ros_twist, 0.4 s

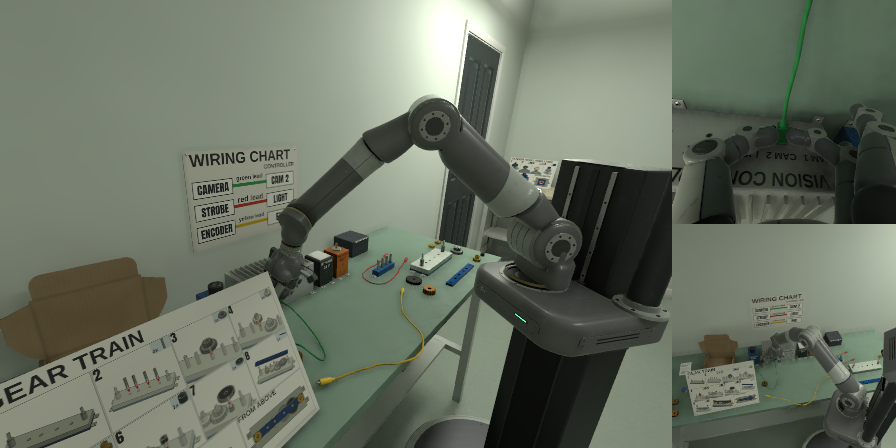R 670 -265 51, 20 -17 -96, 73 68 4, 8, tips 0 -19 158, 30 94 177, 0 13 160, -30 94 177. Base. Camera 703 565 563, -23 -92 -31, -97 23 3

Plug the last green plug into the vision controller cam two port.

twist: {linear: {x: -0.006, y: 0.010, z: -0.002}, angular: {x: 0.00, y: 0.02, z: -0.04}}
gripper: {position: 0.019}
thumb: {thumb_x: 0.000, thumb_y: -0.023, thumb_z: 0.003}
index: {index_x: 0.000, index_y: 0.000, index_z: 0.000}
middle: {middle_x: 0.000, middle_y: 0.027, middle_z: 0.006}
ring: {ring_x: 0.000, ring_y: 0.000, ring_z: 0.000}
cmd_vel: {linear: {x: 0.000, y: 0.000}, angular: {z: 0.000}}
